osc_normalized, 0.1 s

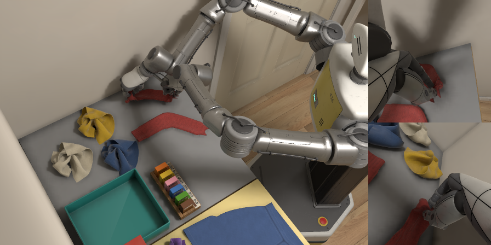R 831 -159 48, 8 -19 -98, 93 38 0, 0, tips 18 45 132, 19 61 134, 7 49 68, -11 46 60. L 665 -158 51, 0 1 -100, -89 46 0, 0, tips 17 -43 133, 18 -59 134, 7 -48 68, -11 -46 60. Base. Camera 737 869 1504, -7 -52 -85, -100 3 6

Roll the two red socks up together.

[-0.001, 0.003, 0.011, 0.000, 0.000, 0.000, 0.99, 0.000, 0.000, 0.000, 0.000, 0.000, 0.000, 0.000, 0.000, 0.000, 0.000, 0.000, 0.000, 0.002, 0.000, 0.011, 0.000, 0.000, 0.000, 1.00, 0.000, 0.000, 0.000, 0.000, 0.000, 0.000, 0.000, 0.000, 0.000, 0.000, 0.000, 0.000, 0.000, 0.000, 0.000]
